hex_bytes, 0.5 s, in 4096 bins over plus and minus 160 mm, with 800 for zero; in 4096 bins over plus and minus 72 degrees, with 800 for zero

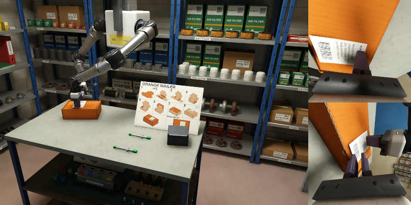R -524 646 1622, 4 49 -87, 2 -87 -49, 12. L -519 665 1504, 0 100 0, 4 0 -100, 0. Base. Camera 759, 1 39 92, 100 -2 0

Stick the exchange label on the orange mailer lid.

8025808897C27FE7FFDE57FA7F2811800800800FB9800800800
